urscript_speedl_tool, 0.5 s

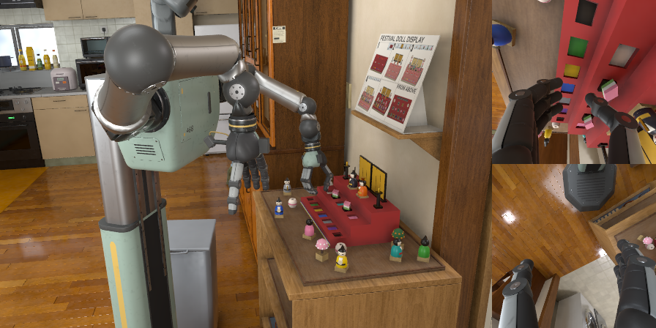R -15 357 902, 0 100 0, 36 0 93, 126, tips 0 -75 145, 23 74 147, 0 74 147, -23 74 147. L 255 598 1539, 13 97 -23, 96 -6 28, 36, tips 0 27 145, 23 -26 147, 0 -26 147, -23 -25 146. Base. Camera 727, -1 30 95, 100 4 0

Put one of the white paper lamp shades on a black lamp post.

speedl(in_tool([0.000, 0.000, 0.000, 0.00, 0.00, 0.00]), a=5) # right
rq_move(0) # right
set_thumb([0.000, 0.000, 0.000]) # right
set_index([0.000, 0.000, 0.000]) # right
set_middle([0.000, 0.000, 0.000]) # right
set_ring([0.000, 0.000, 0.000]) # right
speedl(in_tool([0.204, -0.077, -0.002, -0.08, -0.16, -1.02]), a=5) # left
rq_move(159) # left
set_thumb([0.000, 0.003, 0.000]) # left
set_index([0.000, -0.003, 0.000]) # left
set_middle([0.000, -0.003, 0.000]) # left
set_ring([0.000, -0.004, 0.000]) # left
set_base([0.000, 0.000, 0.000])
